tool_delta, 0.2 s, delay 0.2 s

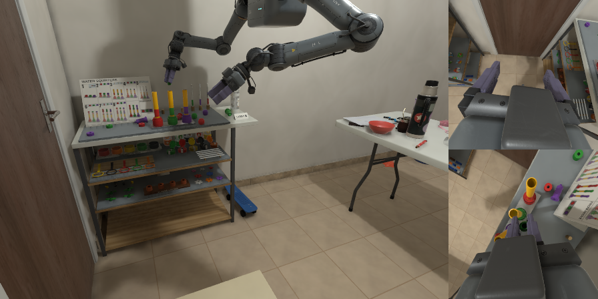R -335 227 1513, -25 88 -42, -87 -1 50, 19. L -40 202 939, -76 62 -18, -24 0 97, 94. Base. Camera 1326, 0 41 91, 100 0 0

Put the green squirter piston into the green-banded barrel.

R527472517509500487481 L499500500500500500500 B500500500
